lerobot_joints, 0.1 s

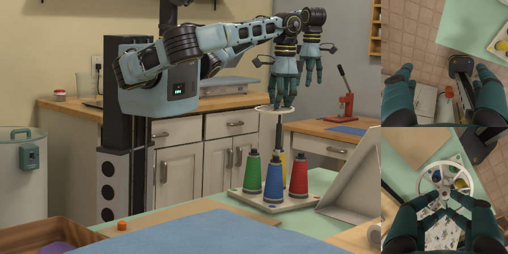R joints 112 28 -93 81 107 -101 -75, 509 -121 291, 0 -2 -100, -62 78 -1, 18, tips 19 -17 130, 19 17 131, -19 8 128, -19 -5 126. L joints 141 57 -122 98 117 -99 126, 449 300 315, 0 0 -100, 0 -100 0, 112, tips 19 66 131, 19 -66 131, -19 -66 131, -19 66 131. Torso joints 709. Base. Camera 1075 -1655 524, -48 86 -19, 87 49 3
{"right_j1.pos": 111.7, "right_j2.pos": 28.2, "right_j3.pos": -92.9, "right_j4.pos": 80.5, "right_j5.pos": 107.2, "right_j6.pos": -101.1, "right_j7.pos": -75.0, "right_grip.pos": 16, "right_thumb_x.pos": 19.2, "right_thumb_y.pos": -16.9, "right_thumb_z.pos": 130.5, "right_index_x.pos": 18.6, "right_index_y.pos": 17.3, "right_index_z.pos": 130.6, "right_middle_x.pos": -18.6, "right_middle_y.pos": 8.2, "right_middle_z.pos": 128.2, "right_ring_x.pos": -18.6, "right_ring_y.pos": -4.7, "right_ring_z.pos": 126.4, "left_j1.pos": 140.8, "left_j2.pos": 57.0, "left_j3.pos": -122.0, "left_j4.pos": 98.4, "left_j5.pos": 116.9, "left_j6.pos": -98.8, "left_j7.pos": 125.9, "left_grip.pos": 100, "left_thumb_x.pos": 18.6, "left_thumb_y.pos": 66.1, "left_thumb_z.pos": 131.0, "left_index_x.pos": 18.6, "left_index_y.pos": -66.1, "left_index_z.pos": 131.0, "left_middle_x.pos": -18.6, "left_middle_y.pos": -66.1, "left_middle_z.pos": 131.0, "left_ring_x.pos": -18.6, "left_ring_y.pos": 66.1, "left_ring_z.pos": 131.0, "t1.pos": 708.5, "forward.pos": 0.0, "left.pos": 0.0, "turn_left.pos": 0.0}

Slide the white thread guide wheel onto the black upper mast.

{"right_j1.pos": 110.9, "right_j2.pos": 22.7, "right_j3.pos": -92.8, "right_j4.pos": 77.2, "right_j5.pos": 107.4, "right_j6.pos": -99.2, "right_j7.pos": -75.4, "right_grip.pos": 3, "right_thumb_x.pos": 18.7, "right_thumb_y.pos": -6.2, "right_thumb_z.pos": 126.7, "right_index_x.pos": 18.6, "right_index_y.pos": 1.2, "right_index_z.pos": 124.6, "right_middle_x.pos": -18.6, "right_middle_y.pos": 0.5, "right_middle_z.pos": 124.6, "right_ring_x.pos": -18.6, "right_ring_y.pos": -3.0, "right_ring_z.pos": 124.9, "left_j1.pos": 140.8, "left_j2.pos": 57.0, "left_j3.pos": -122.0, "left_j4.pos": 98.4, "left_j5.pos": 117.0, "left_j6.pos": -98.8, "left_j7.pos": 126.0, "left_grip.pos": 100, "left_thumb_x.pos": 18.6, "left_thumb_y.pos": 66.1, "left_thumb_z.pos": 131.0, "left_index_x.pos": 18.6, "left_index_y.pos": -66.1, "left_index_z.pos": 131.0, "left_middle_x.pos": -18.6, "left_middle_y.pos": -66.1, "left_middle_z.pos": 131.0, "left_ring_x.pos": -18.6, "left_ring_y.pos": 66.1, "left_ring_z.pos": 131.0, "t1.pos": 708.4, "forward.pos": 0.1, "left.pos": 0.2, "turn_left.pos": 0.0}
